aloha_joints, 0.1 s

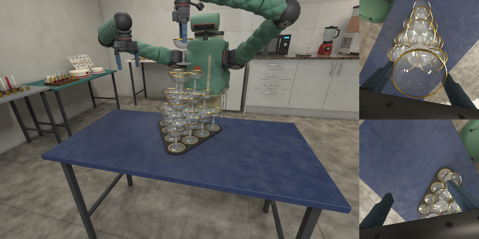R joints 122 54 -104 106 -69 97 -17, 719 -301 1085, 0 0 -100, -93 38 0, 102. L joints 121 26 -91 92 -62 101 1, 719 0 1205, 0 0 -100, 93 38 0, 90. Torso joints 496. Base. Camera 1589 241 1220, -87 -27 -42, -28 96 -3
[2.116, 0.451, -1.590, 1.608, -1.076, 1.760, 0.018, 0.82, 2.137, 0.943, -1.813, 1.847, -1.207, 1.689, -0.300, 0.93, 0.496, 0.000, 0.000, 0.000]

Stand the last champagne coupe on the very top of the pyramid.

[2.096, 0.460, -1.596, 1.634, -1.092, 1.740, 0.028, 0.79, 2.137, 0.942, -1.813, 1.846, -1.207, 1.689, -0.300, 0.93, 0.496, 0.000, 0.000, 0.000]
